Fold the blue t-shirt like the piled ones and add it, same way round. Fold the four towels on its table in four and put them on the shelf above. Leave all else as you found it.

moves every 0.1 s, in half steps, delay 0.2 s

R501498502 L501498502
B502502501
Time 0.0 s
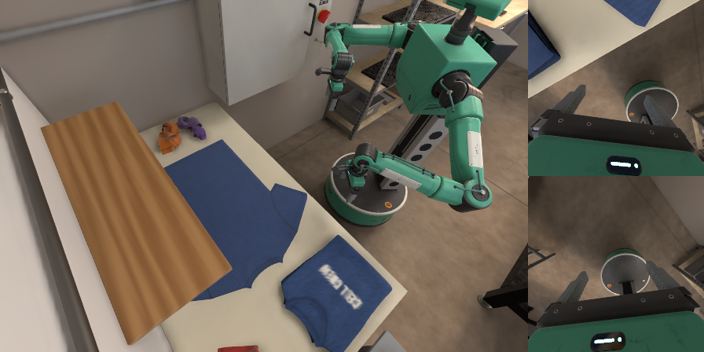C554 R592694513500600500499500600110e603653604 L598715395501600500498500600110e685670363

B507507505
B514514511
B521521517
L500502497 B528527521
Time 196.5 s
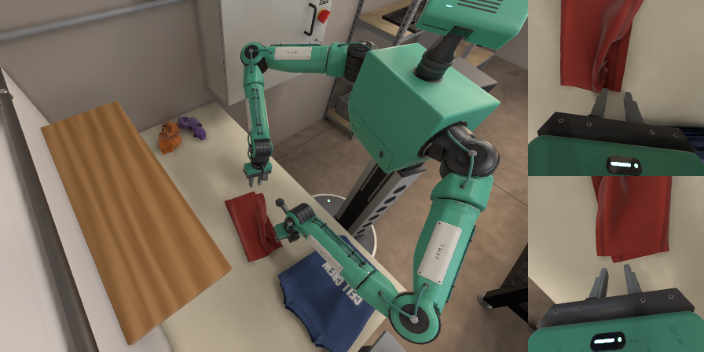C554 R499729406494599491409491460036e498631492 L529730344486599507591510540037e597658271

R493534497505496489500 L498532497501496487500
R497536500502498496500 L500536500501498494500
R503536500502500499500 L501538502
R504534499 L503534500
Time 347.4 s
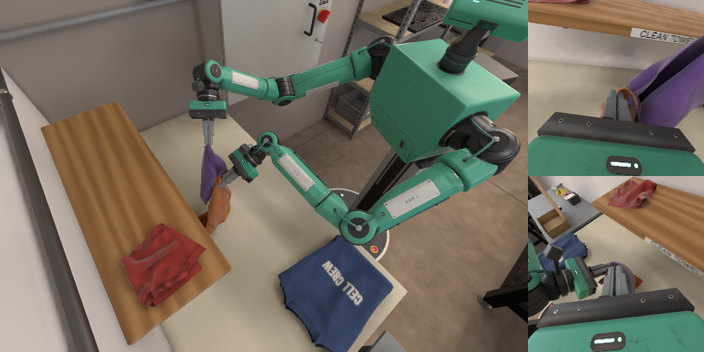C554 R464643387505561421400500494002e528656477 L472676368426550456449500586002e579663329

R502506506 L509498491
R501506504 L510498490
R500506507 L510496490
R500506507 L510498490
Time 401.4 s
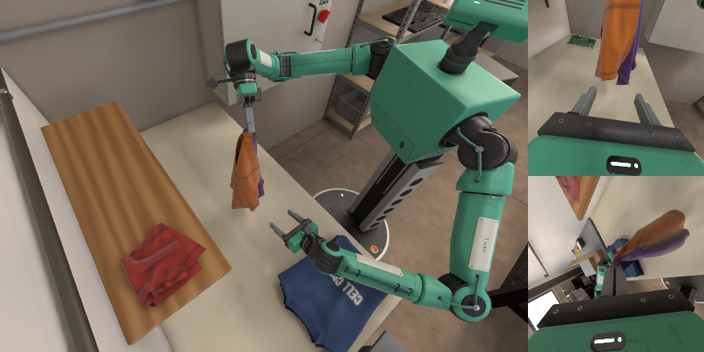C554 R497628386517571431484571569003e523640494 L525696350440534573577500564071e647677285

R504496502504516485500 L517434534500474500494
R502498503504516485500 L513436535500474500500
R501498502504516485500 L507438534501472502494
R501498502504516485500 L504438536501472502500
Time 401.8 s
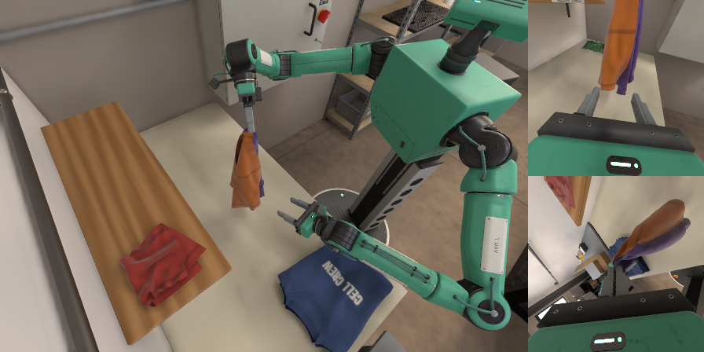C554 R497628386517571431501569572003e523639495 L529681357427535558562500578060e650669280

R502498503503516483500 L502438533500470500494
R502498503503518483500 L498436531500470500500
R502498503504518482500 L495436531500470500495
R502498503505518484500 L492438533500468500500
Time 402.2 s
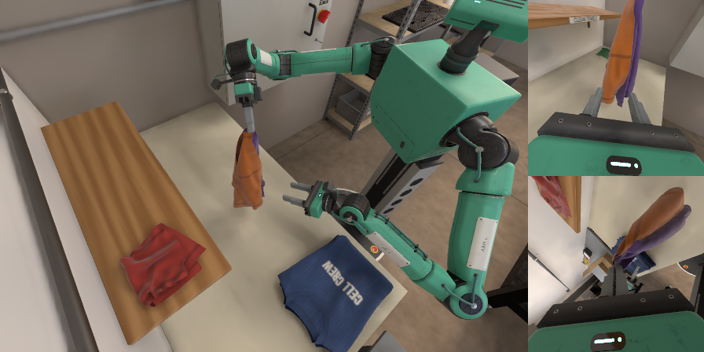C554 R497628387517571431519566573003e523639495 L529668364416535542544500590048e645682290

R501498502504518485500 L490440534500468500495
R501498502503518483500 L489440535500468500500
R504496502503516483500 L485442538498470501494
R504496502503516483500 L482444540498470501500
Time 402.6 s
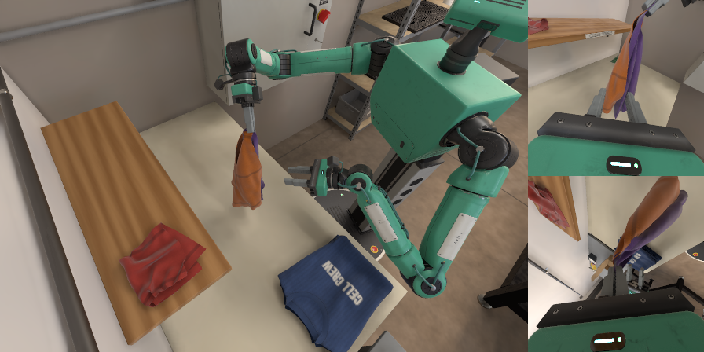C554 R497628387516571431536560571003e523638495 L526655371409535521522500597038e628691306

R503496500504516485500 L479446540500470500496
R501498502504518485500 L479446540500472500500
R503498500504516485500 L480450537500474500500
R503498500503510490500 L488470521500484500500
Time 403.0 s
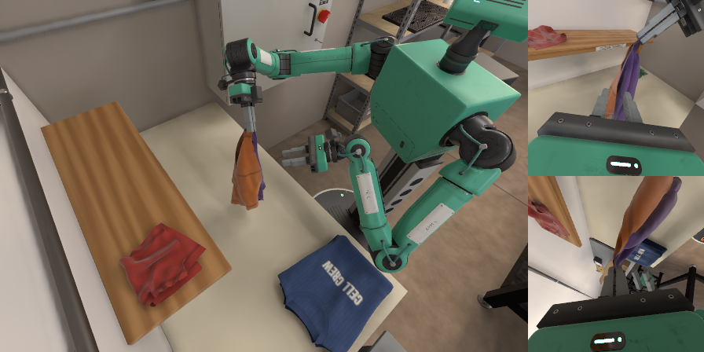C554 R497628387516571431552553567003e523638496 L521644379406534501501500600028e607691324

L497488507500494500500
R504498499500500500500
hold
R504498499
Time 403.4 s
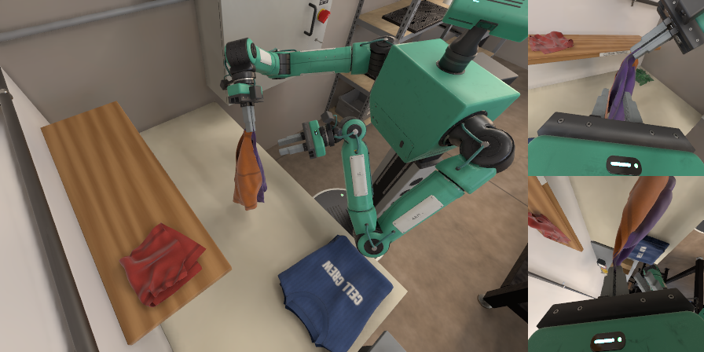C554 R497628387517571432557550565003e523638496 L519640382406535494493500600028e600689330

hold
hold
R503498498
hold
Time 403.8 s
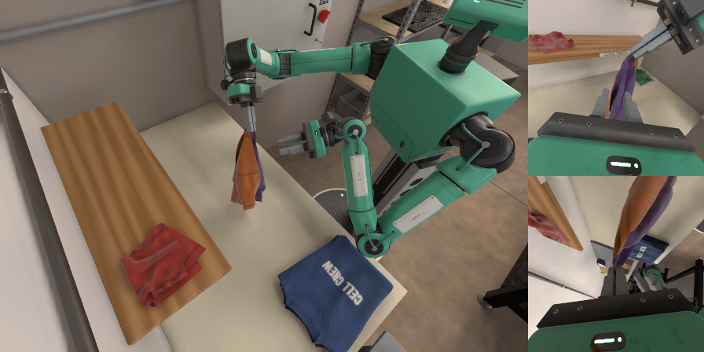C554 R497628387517571431557550565003e523638496 L519640382406535494494500600028e600689330

hold
L504498499
hold
hold
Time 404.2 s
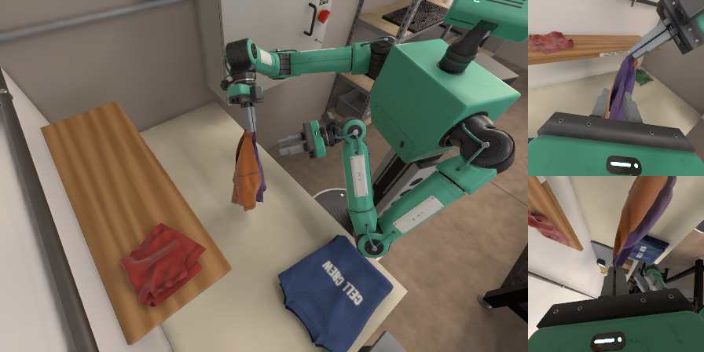C554 R497628387517571431557550565003e523638495 L519640382406534494494500600028e600689330

hold
hold
hold
hold
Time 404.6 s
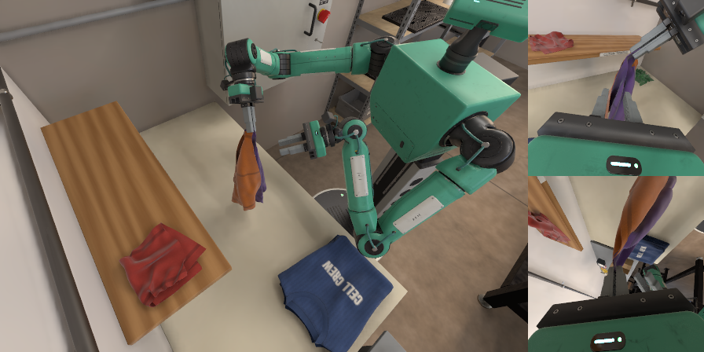C554 R497628387517571431557550565003e523638495 L519640382406535494494500600028e600689330

hold
hold
hold
hold
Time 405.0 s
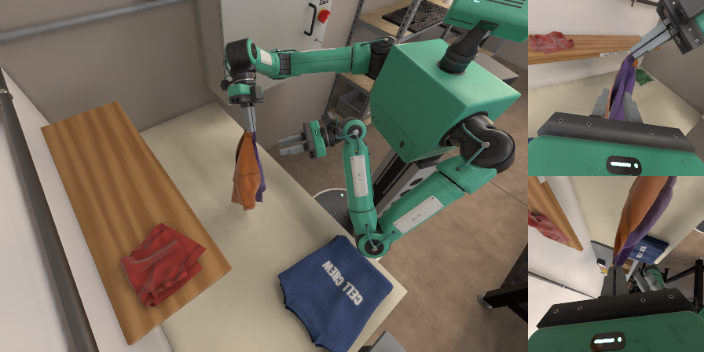C554 R497628387517571431557550565003e523638495 L519640382406535494494500600028e600689330

hold
hold
L491502491501504502497
L482506486501510502496
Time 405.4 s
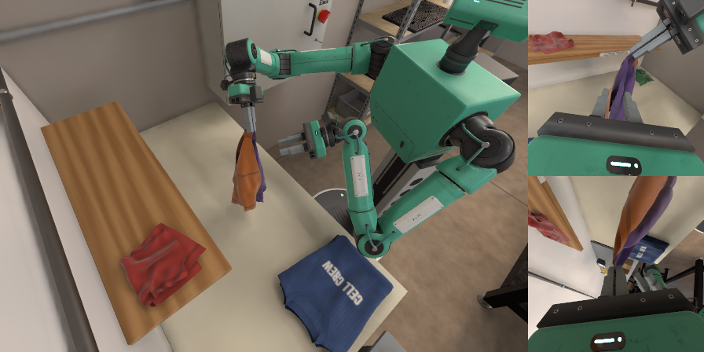C554 R497628387517571431557550565003e523638495 L519640382406535494494500600028e600689330

L479510481500514500500
L480508482500514500500
L478508484500514500500
L478508486500514500496
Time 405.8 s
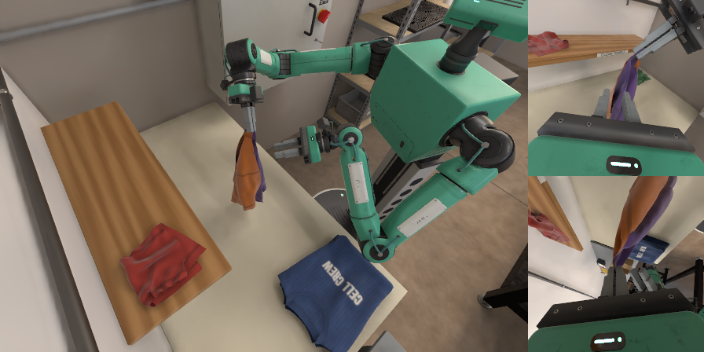C554 R497628387517571431557550565003e523638495 L515642378406534502502500600024e604689325

L476510490500514500500
L476510495501512502500
L476510500501510502500
L473508507500508500500
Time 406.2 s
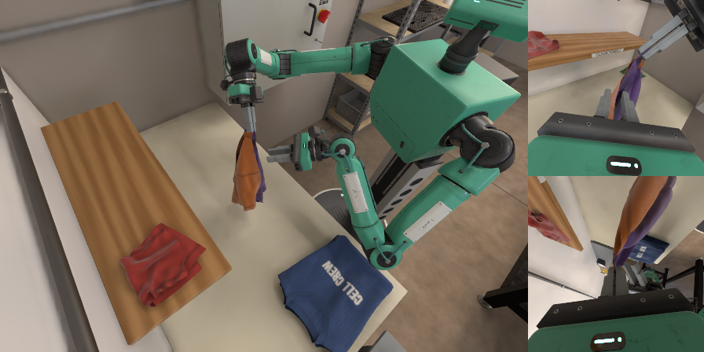C554 R497628387517571431557550565003e523638495 L509644376407534511512500599020e606688320

L471508508
L473508507498502501500
L475508506
L475508506
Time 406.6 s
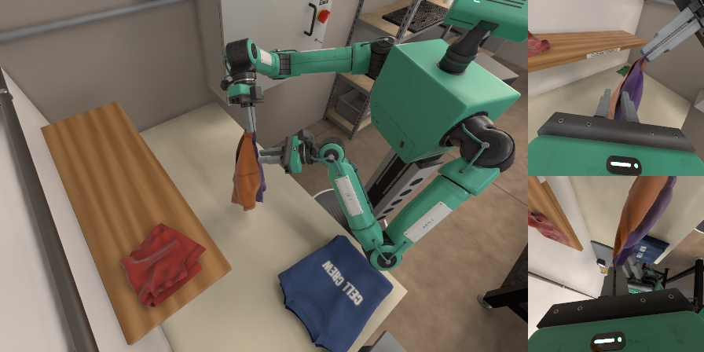C554 R497628387517571432557550565003e523638495 L503647377407534515516500599020e605687321

L474510504
L475508503
L485504503
hold
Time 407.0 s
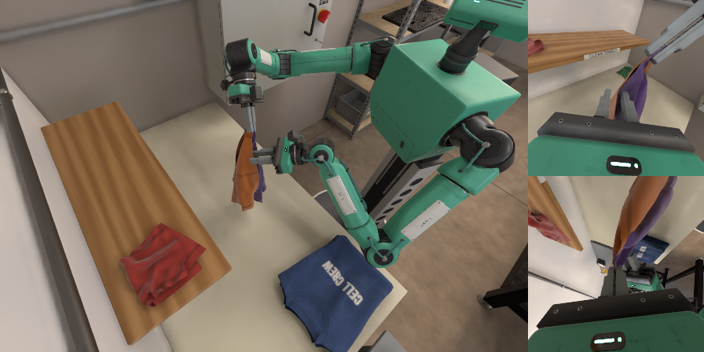C554 R497628387517571432557550565003e523638495 L496649378407534515516500599020e603687323

hold
hold
hold
hold
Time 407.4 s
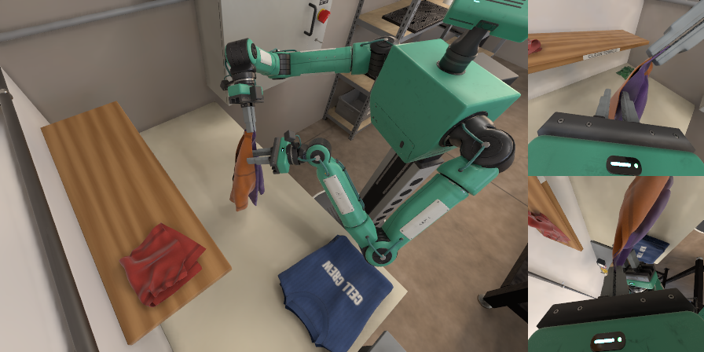C554 R497628387517571431557550565003e523638495 L496649379407534515516500599020e603687323

L503498498
hold
hold
hold
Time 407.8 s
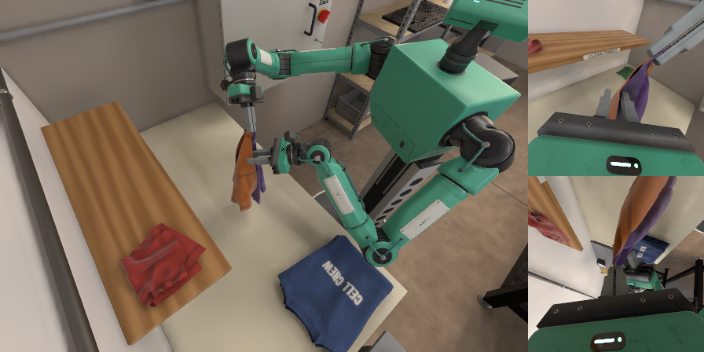C554 R497628387517571431557550565003e523638495 L496649378407534515516500599020e603687323

hold
hold
hold
hold
